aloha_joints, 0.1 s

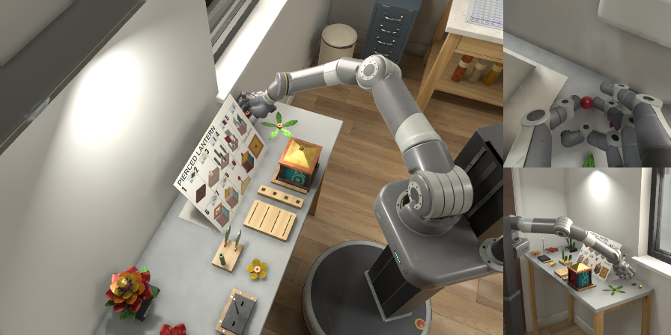R joints 94 82 41 65 -13 28 10, 433 -691 903, 61 -18 -77, -23 -97 4, 19, tips 0 -23 176, 30 30 178, 0 19 179, -30 -24 130. Torso joints 930. Base. Camera 589 357 2154, -10 -54 -84, -97 22 -3
[1.637, 1.425, 0.710, 1.130, -0.234, 0.482, 0.173, 0.13, 0.000, -0.023, 0.176, 0.030, 0.030, 0.178, 0.000, 0.019, 0.179, -0.030, -0.024, 0.130, 0.930, 0.000, 0.000, 0.000]

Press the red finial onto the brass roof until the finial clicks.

[1.704, 1.390, 0.722, 1.169, -0.238, 0.518, 0.131, 0.03, 0.000, -0.018, 0.175, 0.030, 0.030, 0.178, 0.000, 0.009, 0.176, -0.030, -0.024, 0.130, 0.930, 0.000, 0.000, 0.000]
